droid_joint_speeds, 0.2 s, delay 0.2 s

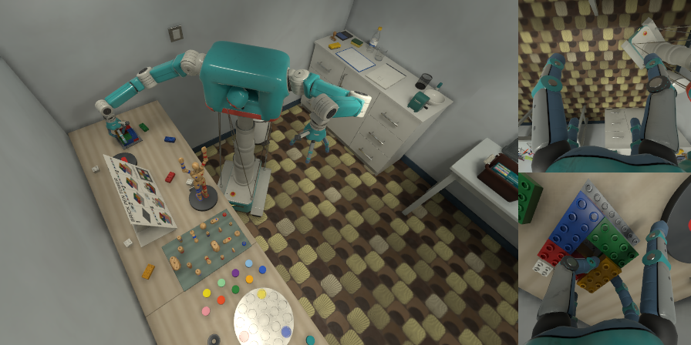R joints -7 61 11 60 64 -79 5, 234 -736 71, 0 1 -100, 78 -63 -1, 25, tips 0 -18 122, 81 0 120, 0 20 123, -75 0 121. L joints 87 75 -51 95 -73 115 -46, 431 352 517, 0 0 -100, -1 -100 0, 126, tips 0 73 123, 73 0 123, 0 -73 123, -73 0 123. Torso joints 566. Base. Camera 1119 218 1321, -54 -4 -84, -19 98 7

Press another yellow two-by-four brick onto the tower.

[0.00, 0.00, 0.00, -0.01, 0.00, 0.01, -0.01, 0.92, 0.000, -0.058, 0.048, -0.011, 0.000, 0.009, 0.000, 0.075, 0.075, 0.000, 0.000, 0.000, 0.00, 0.00, 0.00, 0.00, 0.00, 0.00, 0.00, 0.00, 0.000, 0.000, 0.000, 0.000, 0.000, 0.000, 0.000, 0.000, 0.000, 0.000, 0.000, 0.000, 0.000, 0.000, 0.000, 0.00]
